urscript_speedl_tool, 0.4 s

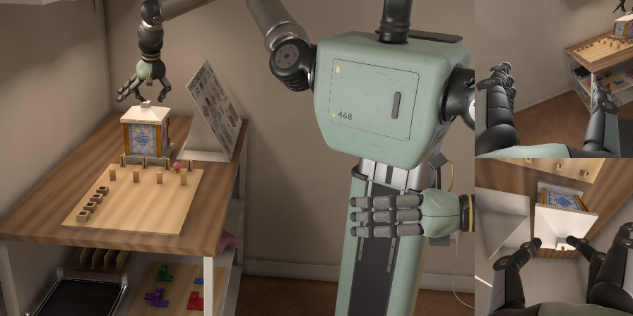R -271 486 1580, -9 95 30, -98 -4 -17, 40, tips 0 -30 145, 23 101 131, 0 28 147, -23 99 132. L 225 418 738, -94 17 30, 35 35 87, 126, tips 0 76 145, 23 -74 147, 0 -74 147, -23 -74 147. Base. Camera 1536, 1 40 92, 100 -2 0

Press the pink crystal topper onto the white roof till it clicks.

speedl(in_tool([0.212, -0.087, -0.002, -0.36, 0.05, -1.15]), a=5) # right
rq_move(174) # right
set_thumb([0.000, 0.000, 0.000]) # right
set_index([0.000, -0.001, 0.001]) # right
set_middle([0.000, 0.000, 0.000]) # right
set_ring([0.000, 0.000, 0.000]) # right
speedl(in_tool([-0.001, 0.000, -0.002, 0.00, 0.00, 0.00]), a=5) # left
rq_move(0) # left
set_thumb([0.000, 0.000, 0.000]) # left
set_index([0.000, 0.000, 0.000]) # left
set_middle([0.000, 0.000, 0.000]) # left
set_ring([0.000, 0.000, 0.000]) # left
set_base([0.000, 0.000, 0.000])
